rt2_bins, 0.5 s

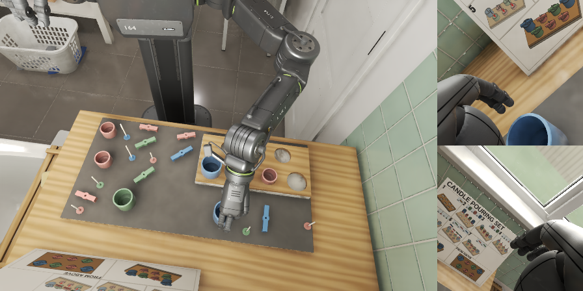R 491 -25 508, 10 -6 -99, 97 -23 11, 81, tips 13 -10 103, 18 89 104, 3 90 105, -11 90 102, -24 88 86. L 661 218 89, 0 0 -100, -98 18 0, 72, tips 13 3 105, 20 -81 105, 5 -82 105, -8 -34 55, -18 -33 50. Base. Camera 822 157 713, -48 7 -87, 3 100 6

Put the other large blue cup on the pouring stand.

0 128 128 128 128 128 128 0 128 128 128 128 128 128 128 128 128 128 128 128 128 128 128 128 128 108 127 127 130 26 128 128 128 128 128 128 128 128 128 128 128 128 128 128 128 128 128 128
